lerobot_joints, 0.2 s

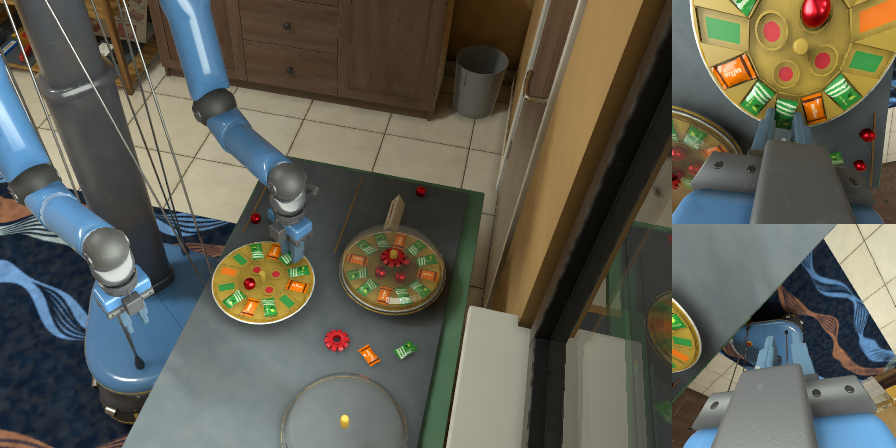R joints -5 5 104 0 -109 3, 460 -180 121, -1 0 -100, 5 -100 0, 23. L joints -4 6 94 0 -100 -80, 476 190 72, 0 0 -100, -99 -10 0, 26. Torso joints 745. Base. Camera 1272 -319 1211, -52 42 -74, 62 78 0
{"right_j1.pos": -5.3, "right_j2.pos": 5.3, "right_j3.pos": 103.6, "right_j4.pos": 0.1, "right_j5.pos": -109.2, "right_j6.pos": 2.6, "right_grip.pos": 25, "left_j1.pos": -3.7, "left_j2.pos": 6.4, "left_j3.pos": 93.5, "left_j4.pos": 0.1, "left_j5.pos": -99.7, "left_j6.pos": -80.3, "left_grip.pos": 27, "t1.pos": 745.1, "forward.pos": 0.0, "left.pos": 0.0, "turn_left.pos": 0.0}

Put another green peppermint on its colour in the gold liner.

{"right_j1.pos": -5.3, "right_j2.pos": 5.3, "right_j3.pos": 103.6, "right_j4.pos": 0.1, "right_j5.pos": -109.2, "right_j6.pos": 2.6, "right_grip.pos": 25, "left_j1.pos": -3.6, "left_j2.pos": 6.3, "left_j3.pos": 92.7, "left_j4.pos": 0.1, "left_j5.pos": -98.8, "left_j6.pos": -80.6, "left_grip.pos": 25, "t1.pos": 745.1, "forward.pos": 0.0, "left.pos": 0.0, "turn_left.pos": 0.0}
